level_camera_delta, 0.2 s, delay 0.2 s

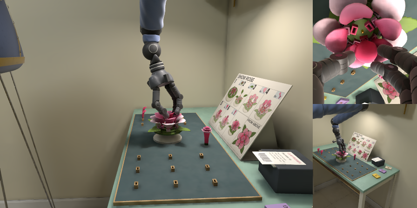R 55 239 851, 28 94 -18, 78 -11 62, 29, tips 0 -27 176, 15 29 178, -15 21 176. Base. Camera 1174, 0 23 97, 100 2 0

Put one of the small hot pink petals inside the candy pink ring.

R501500500500500500505t500497500i500503500m500503500 B500500500
